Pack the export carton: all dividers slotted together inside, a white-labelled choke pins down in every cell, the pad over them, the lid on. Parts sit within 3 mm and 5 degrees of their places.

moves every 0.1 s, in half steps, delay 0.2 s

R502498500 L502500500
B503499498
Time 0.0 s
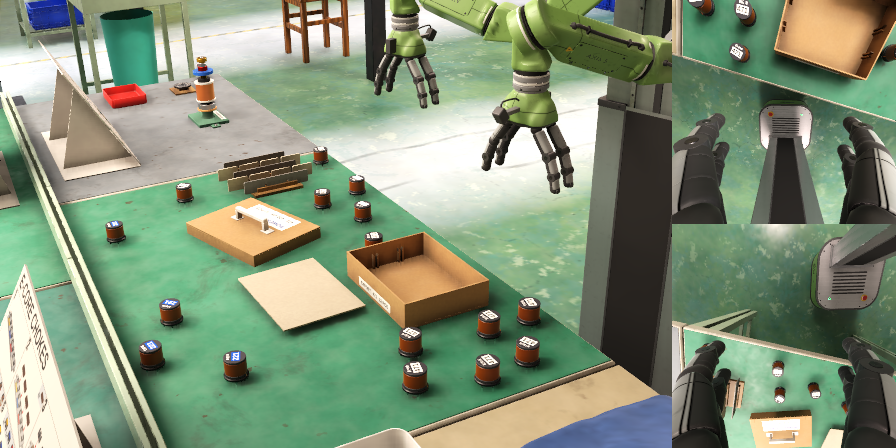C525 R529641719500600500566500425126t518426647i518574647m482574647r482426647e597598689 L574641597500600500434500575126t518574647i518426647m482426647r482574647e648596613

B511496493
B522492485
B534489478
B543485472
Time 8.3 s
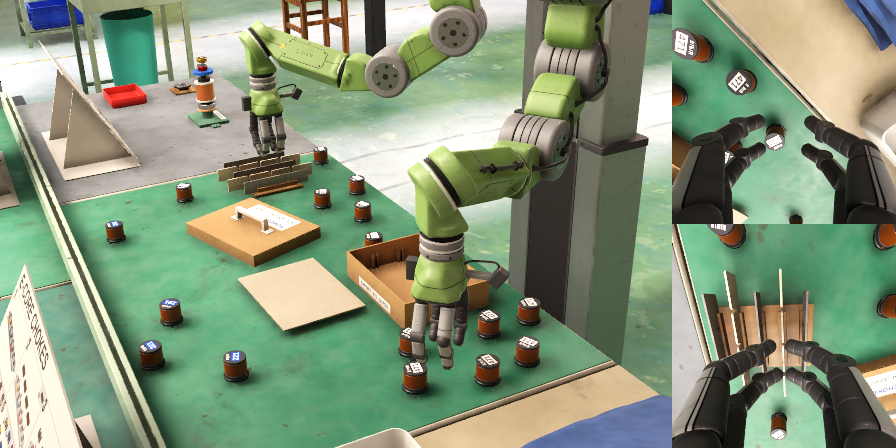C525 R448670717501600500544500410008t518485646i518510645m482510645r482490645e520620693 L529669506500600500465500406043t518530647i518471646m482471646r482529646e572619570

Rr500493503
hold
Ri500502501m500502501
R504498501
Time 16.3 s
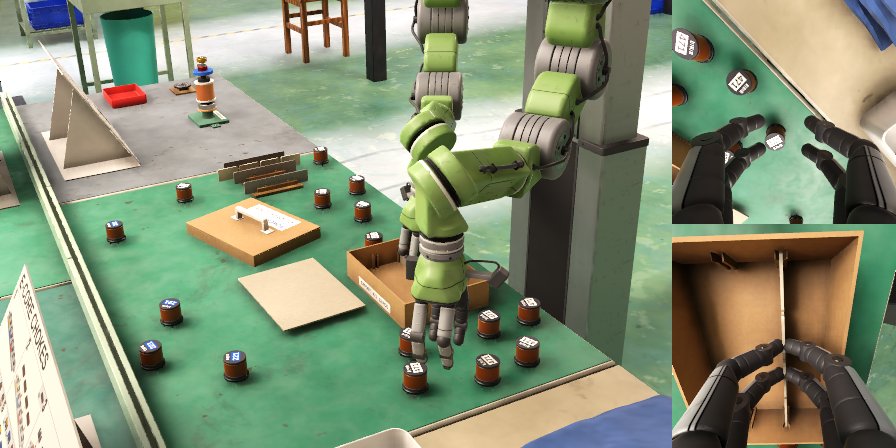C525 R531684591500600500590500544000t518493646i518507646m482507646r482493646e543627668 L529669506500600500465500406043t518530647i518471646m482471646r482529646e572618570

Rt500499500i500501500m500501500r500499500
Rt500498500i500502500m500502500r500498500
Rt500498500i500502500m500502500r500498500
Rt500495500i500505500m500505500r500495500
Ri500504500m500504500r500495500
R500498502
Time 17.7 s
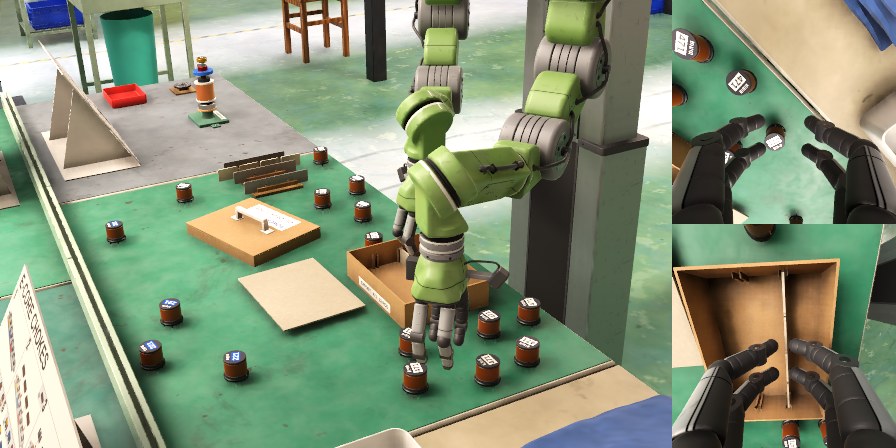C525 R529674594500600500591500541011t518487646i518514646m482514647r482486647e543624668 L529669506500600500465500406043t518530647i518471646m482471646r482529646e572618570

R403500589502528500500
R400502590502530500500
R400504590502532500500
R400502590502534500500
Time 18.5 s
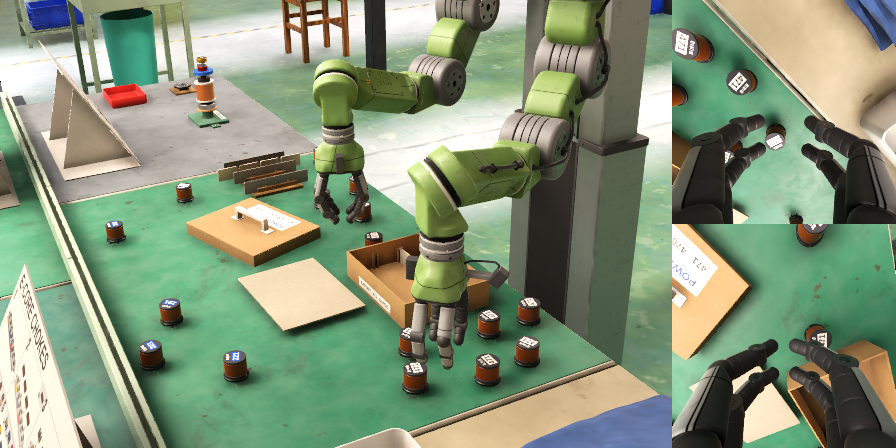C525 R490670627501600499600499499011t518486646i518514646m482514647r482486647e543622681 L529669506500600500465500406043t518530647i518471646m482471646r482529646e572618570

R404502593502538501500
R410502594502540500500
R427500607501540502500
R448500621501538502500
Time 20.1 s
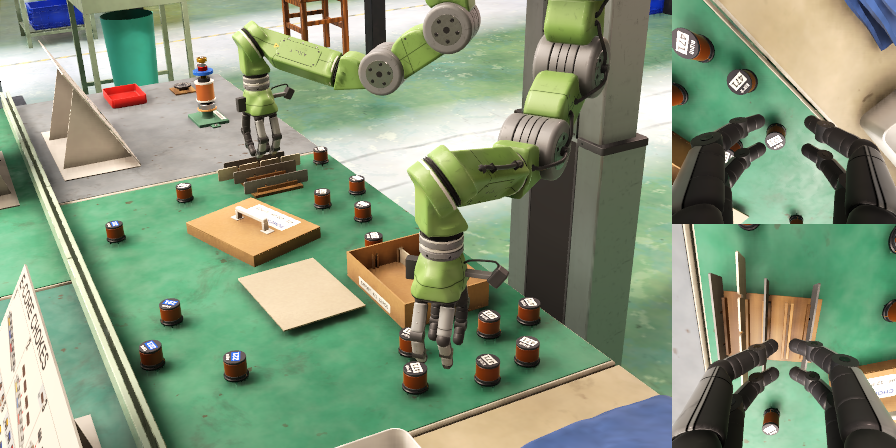C525 R444671720501600500552499415011t518486646i518514646m482514647r482486647e517619694 L529669507500600500465500406043t518530647i518471646m482471646r482529646e572619570

R491498543
R498498514
hold
hold
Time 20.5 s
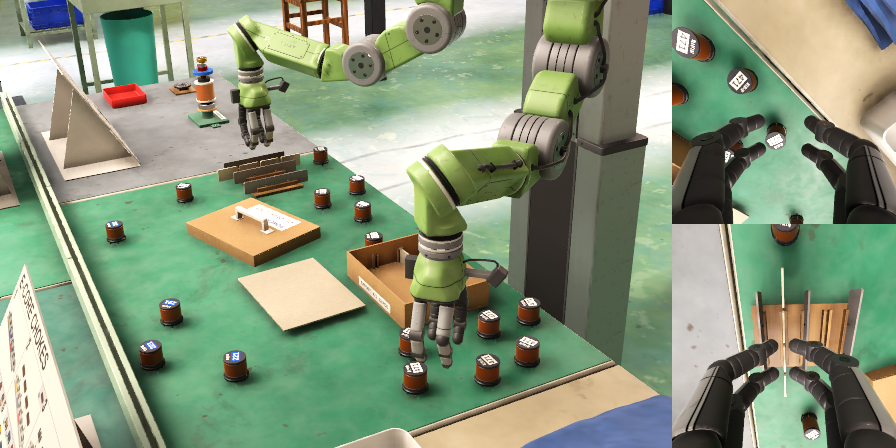C525 R440671734501600500545499411011t518486646i518514646m482514647r482486647e509616702 L529669507500600500465500406043t518530647i518471646m482471646r482529646e572619570

hold
hold
R502522500500500502500
R502542500
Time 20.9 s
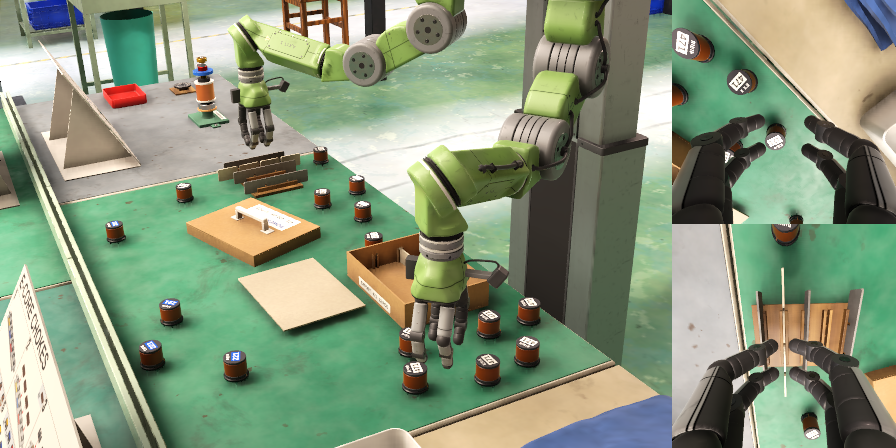C525 R440670734500600500545500411011t518486646i518514646m482514647r482486647e510616701 L529669506500600500465500406043t518530647i518471646m482471646r482529646e572619570

R504552501
R502546500
R502536500
R502524500
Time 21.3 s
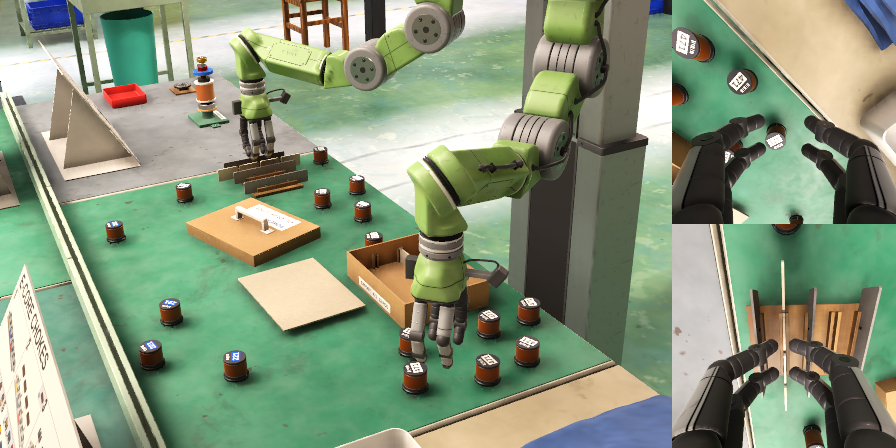C525 R440679734500600500545500411011t518486646i518514646m482514647r482486647e510618701 L529669507500600500465500406043t518530647i518471646m482471646r482529646e572619570

hold
R502502499
hold
hold
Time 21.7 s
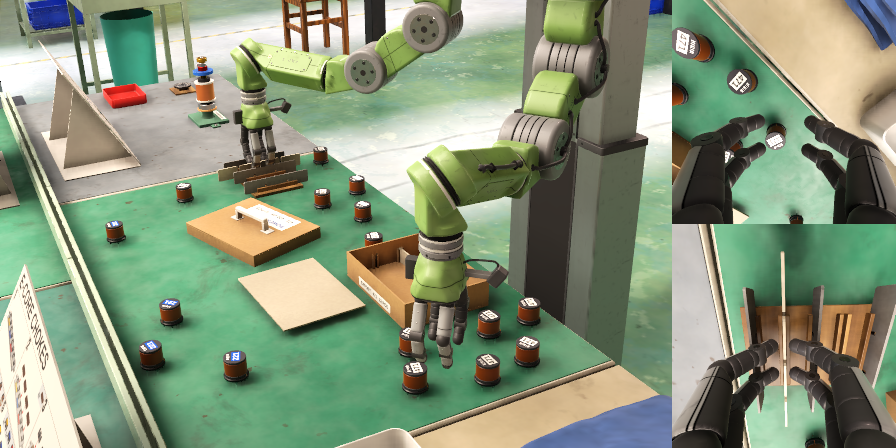C525 R440683734500600500545500411011t518486646i518514646m482514647r482486647e510620701 L529669507500600500465500406043t518530647i518471646m482471646r482529646e572619570

R502498500
hold
hold
R504498501
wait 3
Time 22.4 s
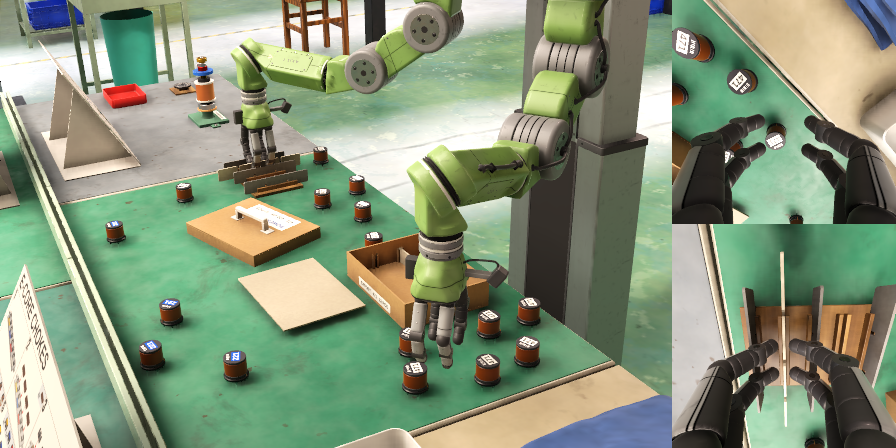C525 R440683734500600500545500411011t518486646i518514646m482514647r482486647e510620701 L529669507500600500465500406043t518530647i518471646m482471646r482529646e572619570

Rt500505500i500495500m500495500r500505500
hold
Rm500495500r500505500
Rt500505500i500495500m500495500r500505500
Ri500495500m500495500r500505500
Rt500501499i500498499m500498499r500502499
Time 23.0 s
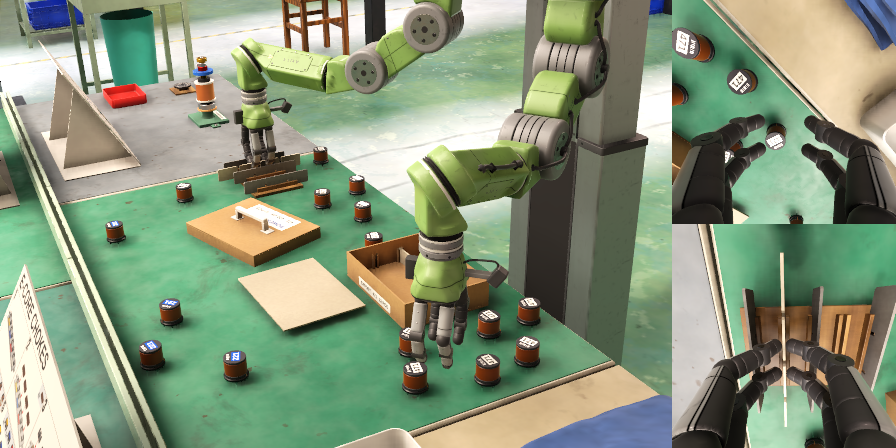C525 R440683734500600500545500411002t518491646i518509647m482509647r482490647e511620701 L529669507500600500465500406043t518530647i518471646m482471646r482529646e572619570

Rt500505497i500491496m500491496r500509496
Rt500510494i500484491m500484491r500516491
Rt500513494i500481490m500481490r500519490
hold
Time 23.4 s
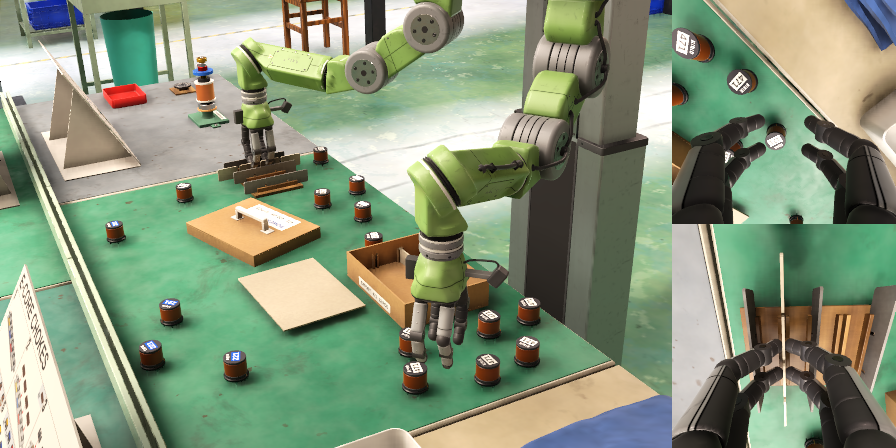C525 R440683734500600500545500411000t518492646i518508647m482508647r482492647e511620701 L529669507500600500465500406043t518530647i518471646m482471646r482529646e572619570

R502490500t500512494
R502478499
R502460499
R502444500
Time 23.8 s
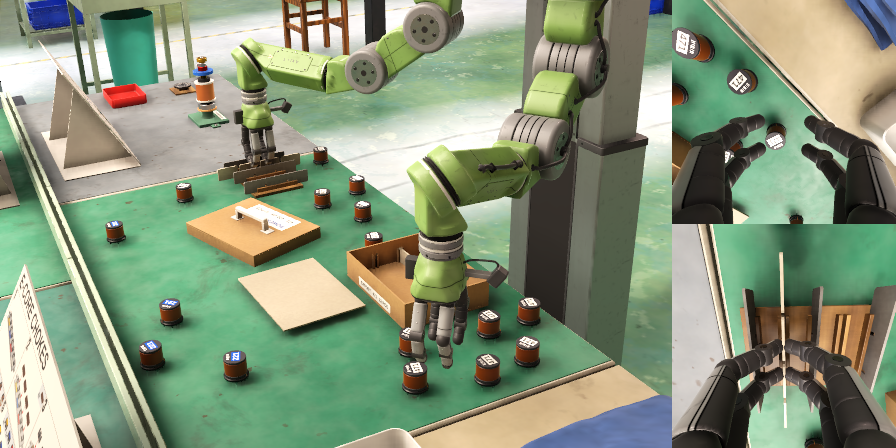C525 R440683734500600500545500411000t518493646i518507646m482507646r482493646e511620701 L529669507500600500465500406043t518530647i518471646m482471646r482529646e572619570

R507436479500494500500
R520444439498486500500
R530462400499478498500
R536480377500472498500
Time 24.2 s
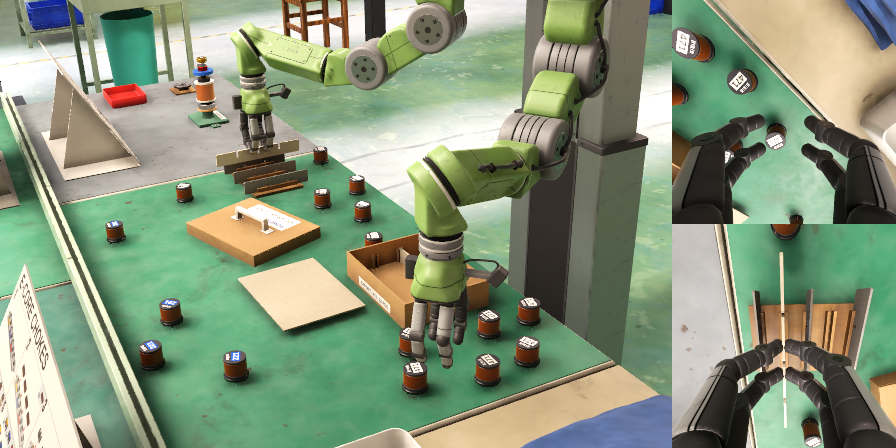C525 R441673733499600500546501411000t518493646i518507646m482507646r482493646e511617700 L529669507500600500465500406043t518530647i518471646m482471646r482529646e572619570

R538494369500470500500
R540500368498468500500
R540502368498464500500
R540502370498462499500
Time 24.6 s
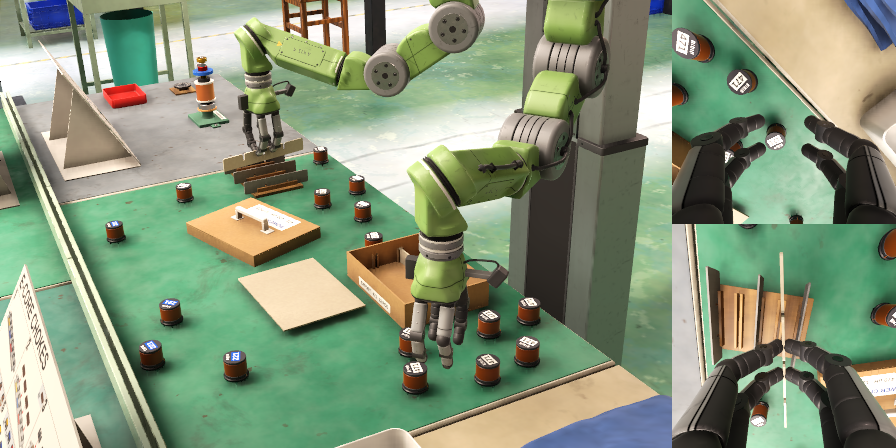C525 R447668710499600501561501421000t518493646i518507646m482507646r482493646e521619691 L529669506500600500465500406043t518530647i518471646m482471646r482529646e572619570

R540502370499462498500
R538500369499462498500
R538500367498458500500
R540502370498458500500
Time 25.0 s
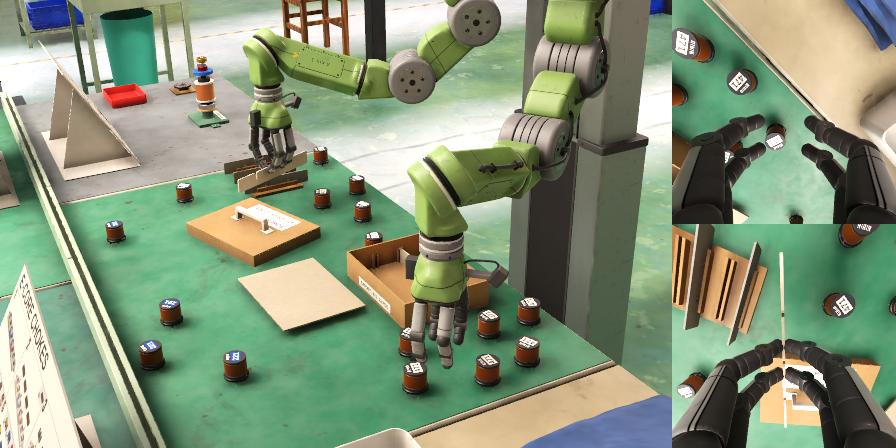C525 R455668683500600501579501439000t518493646i518507646m482507646r482493646e531621684 L529669506500600500465500406043t518530647i518471646m482471646r482529646e572619570

R545502373498458500500
R555500376496458499500
R567500383496458499500
R580500390498458500500
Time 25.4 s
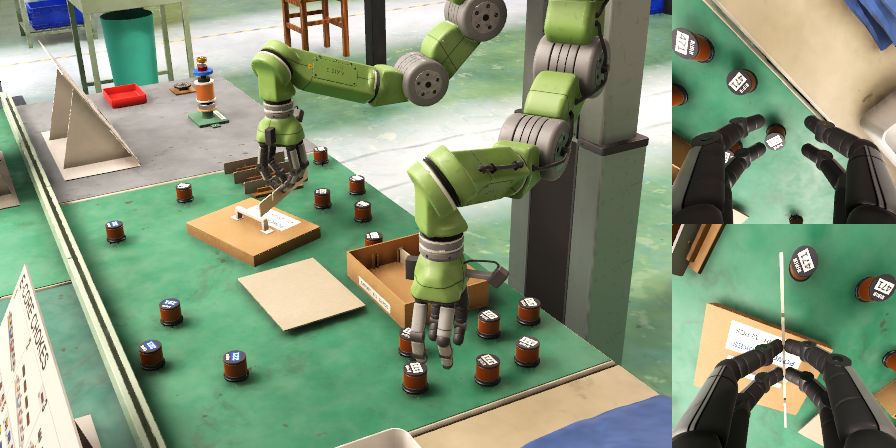C525 R463668656499600501593501464000t518493646i518507646m482507646r482493646e535621681 L529669506500600500465500406043t518530647i518471646m482471646r482529646e572619570

R587500394498458500500
R591500397499460498500
R591500397499460498500
R591502395498462500500
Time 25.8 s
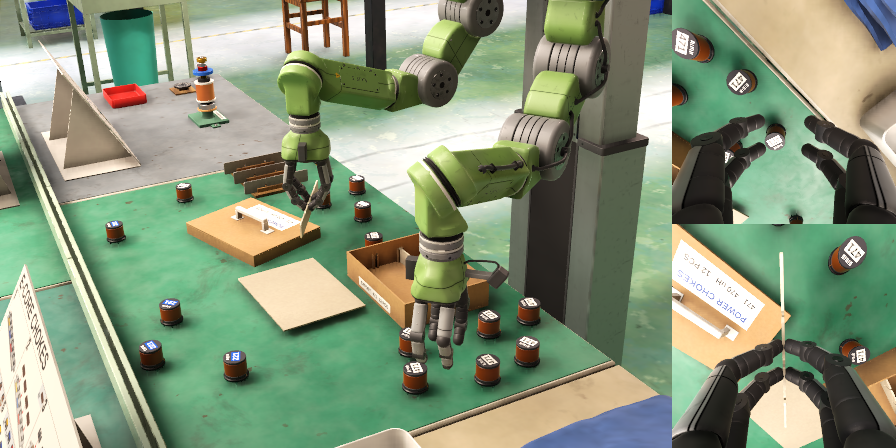C525 R478668633499600501600501493000t518493646i518507646m482507646r482493646e538622679 L529669506500600500465500406043t518530647i518471646m482471646r482529646e572619570

R591502395498464500500
R591500395499464498500
R589500397497466497500
R591502397497470497500
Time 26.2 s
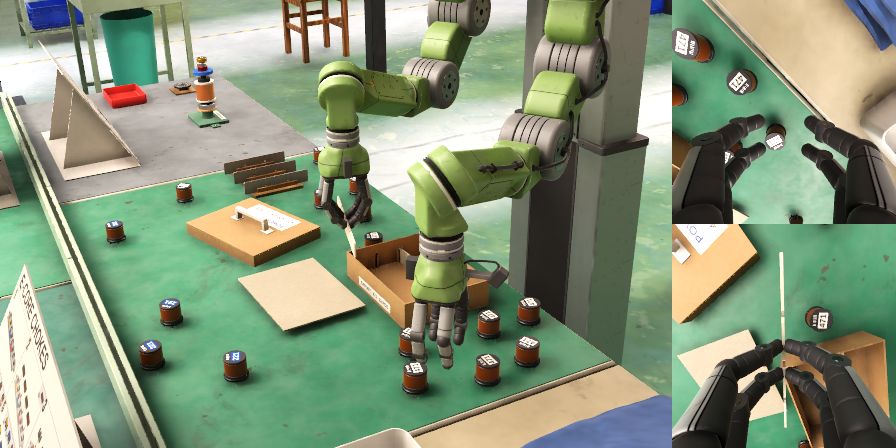C525 R497668612499600501598501520000t518493646i518507646m482507646r482493646e539622674 L529669506500600500465500406043t518530647i518471646m482471646r482529646e572619570

R581508409498476500500
R564514430498482500500
R543516455498488500500
hold
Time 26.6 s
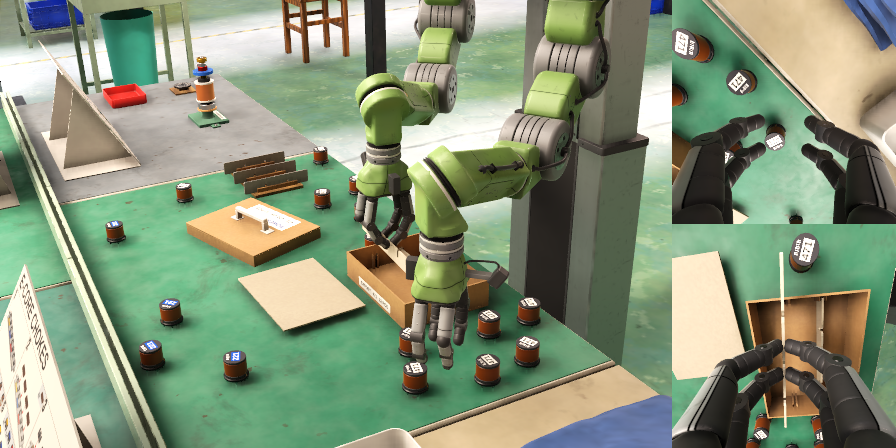C525 R514668591499600501592500540000t518493646i518507646m482507646r482493646e538621663 L529669506500600500465500406043t518530647i518471646m482471646r482529646e572619570

R505502497
hold
hold
hold
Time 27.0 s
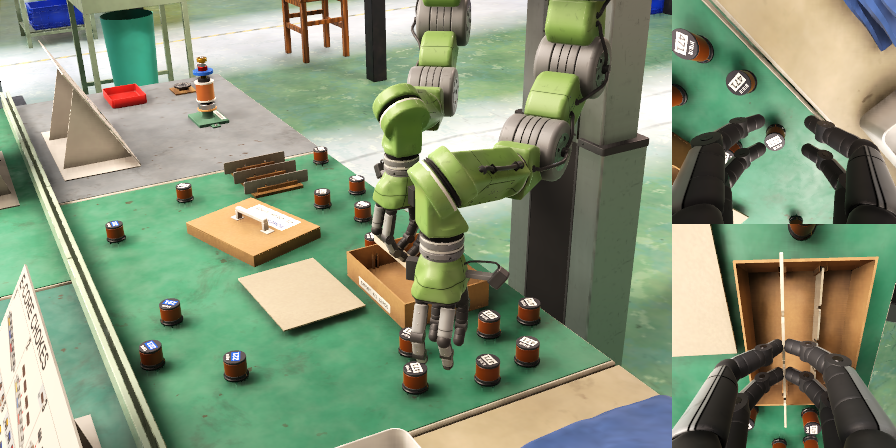C525 R519671585499600500590500545000t518493646i518507646m482507646r482493646e539621659 L529669506500600500465500406043t518530647i518471646m482471646r482529646e572619570

hold
hold
hold
hold
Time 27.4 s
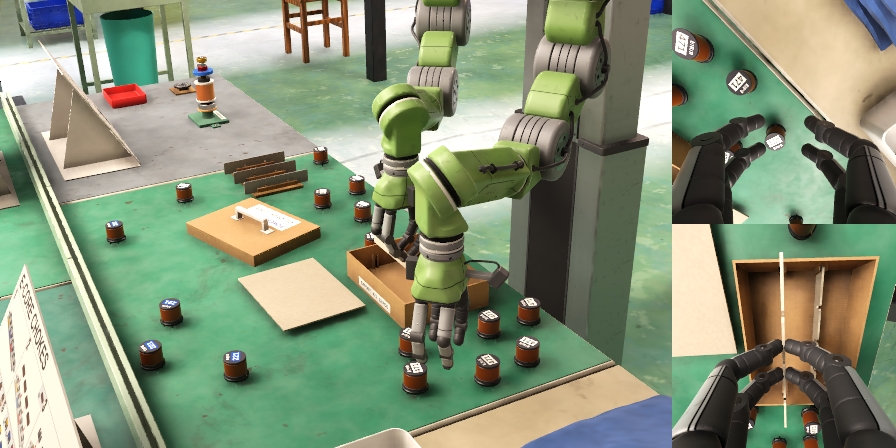C525 R519671585500600500590500545000t518493646i518507646m482507646r482493646e539622659 L529669506500600500465500406043t518530647i518471646m482471646r482529646e572619570

R499514506
R498528508
R499536506
R500534502
R501536502
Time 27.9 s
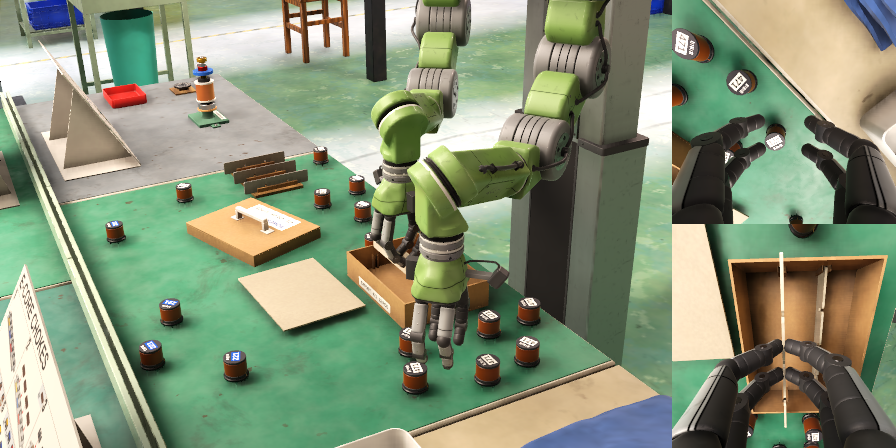C525 R519675586500600500590500545000t518493646i518507646m482507646r482493646e539623660 L529669506500600500465500406043t518530647i518471646m482471646r482529646e572619570

R501534502
R501532502
R501526502
hold
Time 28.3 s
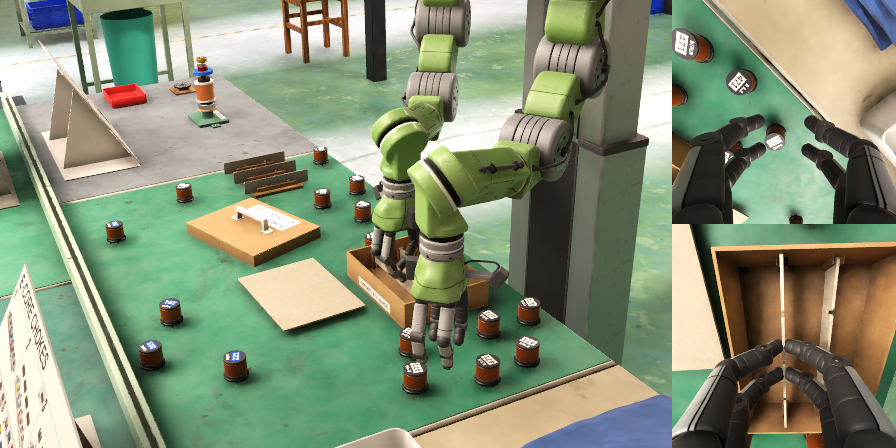C525 R519682586500600500590500544000t518493646i518507646m482507646r482493646e539625660 L529669506500600500465500406043t518530647i518471646m482471646r482529646e572619570

R501502502498500500500
hold
hold
Rt500509496i500486494m500486494r500513494
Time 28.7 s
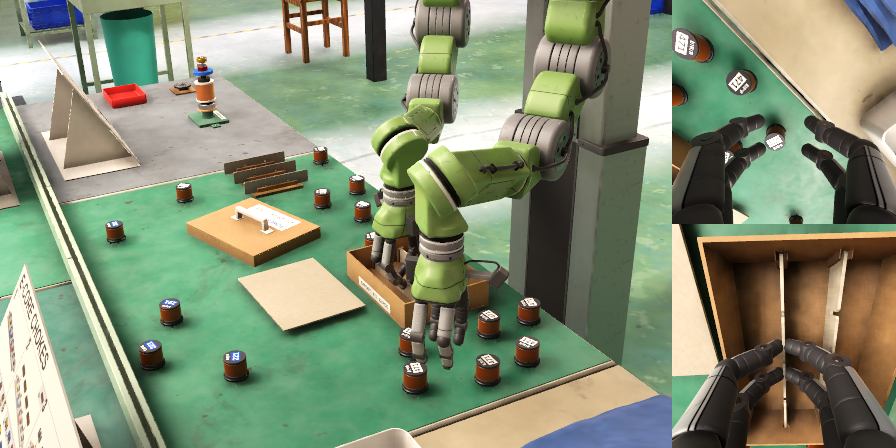C525 R519685586500600500590500544000t518493646i518507646m482507646r482493646e539626661 L529669506500600500465500406043t518530647i518471646m482471646r482529646e572619570

Rt500503499i500495498m500495498r500505498
Rt500499500i500501500m500501500r500499500
Rt500499500i500501500m500501500r500499500
Rt500498500i500502500m500502500r500498500
Rt500498500i500502500m500502500r500498500
Rt500496500i500504500m500504500r500496500
hold
Ri500503500m500503500r500497500
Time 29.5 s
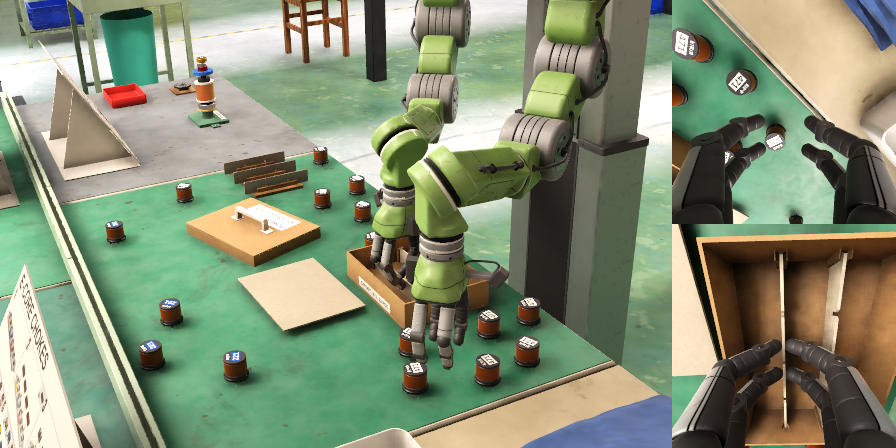C525 R519685586500600500590500544003t518490646i518510646m482510646r482490646e539626661 L529669506500600500465500406043t518530647i518471646m482471646r482529646e572619570

Rt500499500i500502500m500502500r500498500
R500494502t500499500
R500474502m500501500
R499448506500502500500
R484430521500510500500
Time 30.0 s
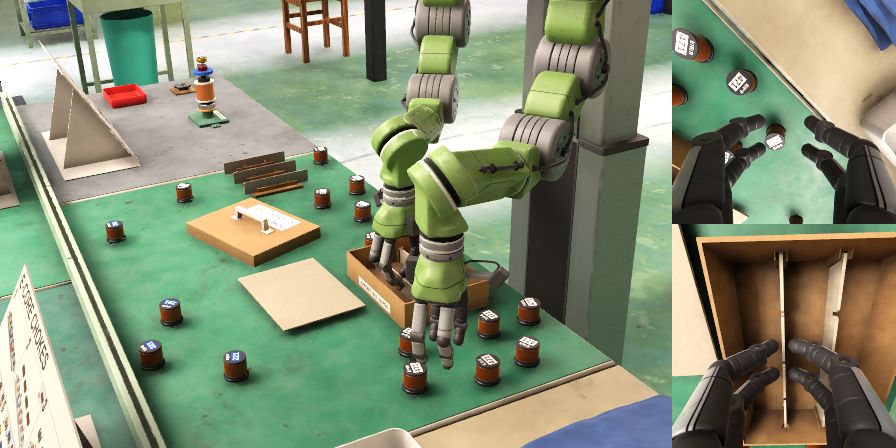C525 R519684586500600500590500545010t518487646i518513646m482513646r482487646e539626661 L529669506500600500465500406043t518530647i518471646m482471646r482529646e572619570

R466428543500520500500
R443452570500528500500
R427482591502532500500
R418500601502536499500
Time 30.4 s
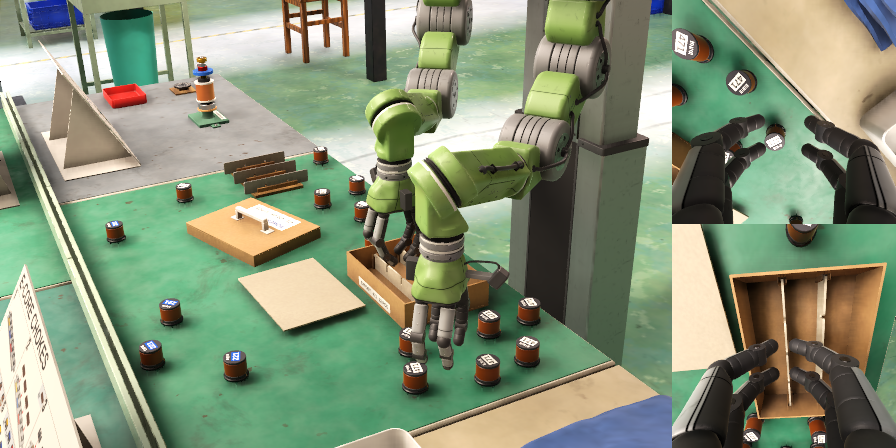C525 R516672590500600499592500538011t518487646i518514646m482514646r482486646e539623663 L529669506500600500465500406043t518530647i518471646m482471646r482529646e572619570

R416502602502538500500
R414502602502540500500
R416502602502542500500
R416502602502544500500
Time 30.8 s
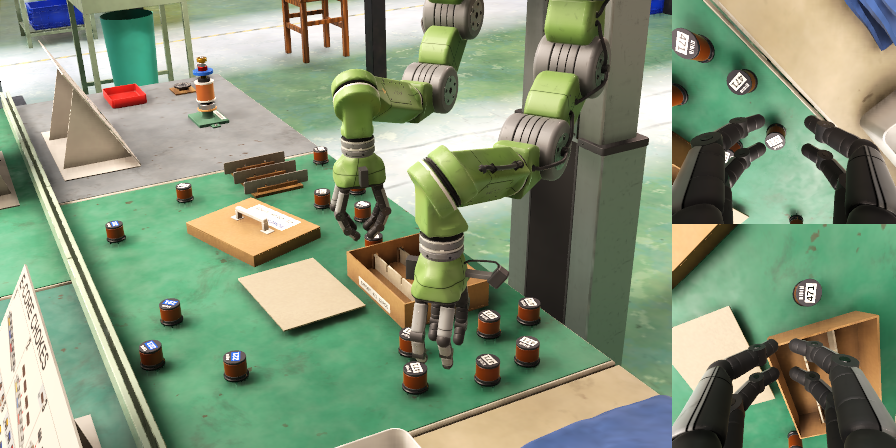C525 R500670608501600499599500515011t518487646i518514646m482514646r482486646e539624673 L529669506500600500465500406043t518530647i518471646m482471646r482529646e572619570

R415502604501546502500
R415502604501546502500
R417502605502546501500
R425502607502546500500
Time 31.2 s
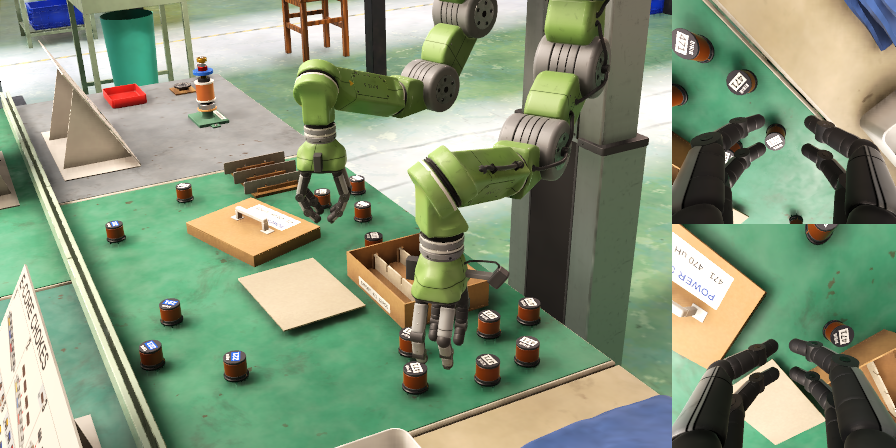C525 R482670628501600499599499484011t518487646i518514646m482514646r482486646e539624679 L529669506500600500465500406043t518530647i518471646m482471646r482529646e572619570

R436502612504546501500
R456502621504546501500
R475500630502544500500
R486500635501542502500
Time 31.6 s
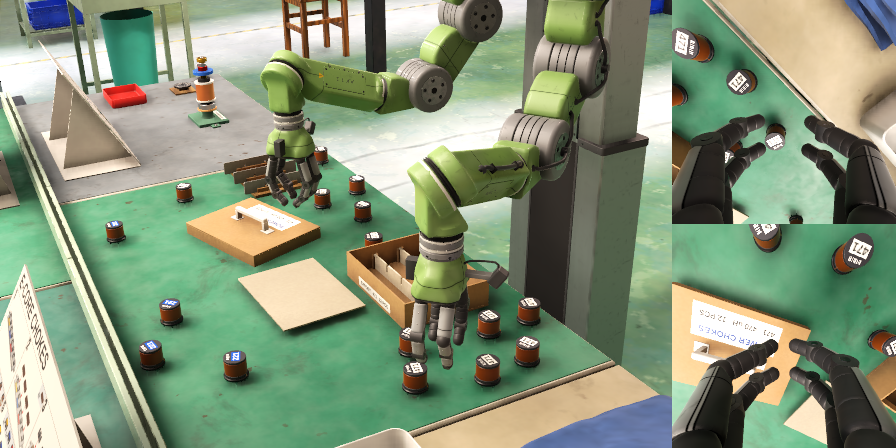C525 R467670650501600499589499454011t518487646i518514646m482514646r482486646e536624680 L529669506500600500465500406043t518530647i518471646m482471646r482529646e572619570

R488500633502542500500
R489500631502540500500
R487502631502538500500
R486502633502534500500
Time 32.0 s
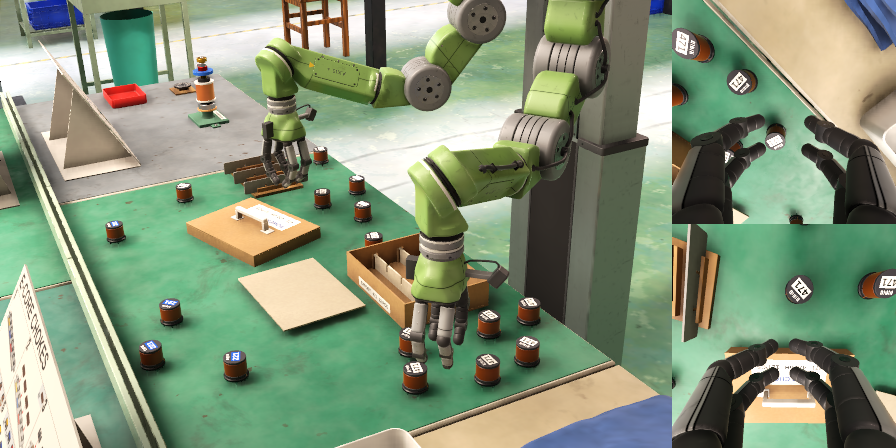C525 R462670676500600499571499429011t518487646i518514646m482514646r482486646e537625684 L529669506500600500465500406043t518530647i518471646m482471646r482529646e572619570

R488500627502530500500
R493500608502524499500
R495500581504518499500
R497500545
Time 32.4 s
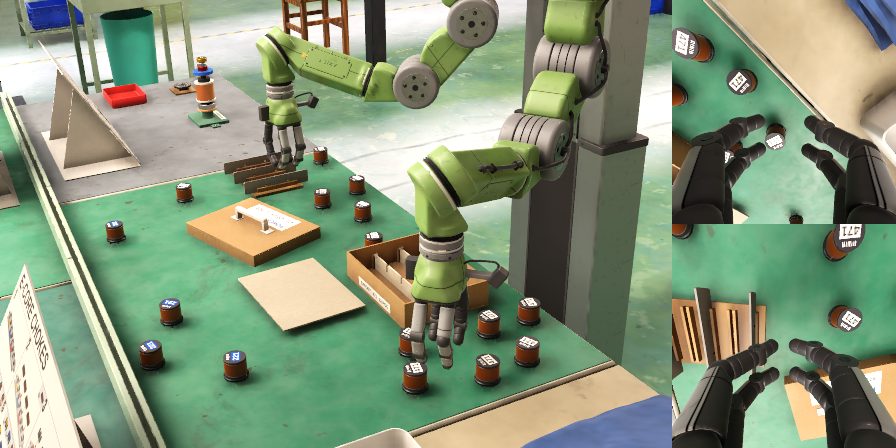C525 R459670702500600498552499415011t518487646i518514646m482514646r482486646e533624687 L529669506500600500465500406043t518530647i518471646m482471646r482529646e572619570

R500500516
hold
hold
hold
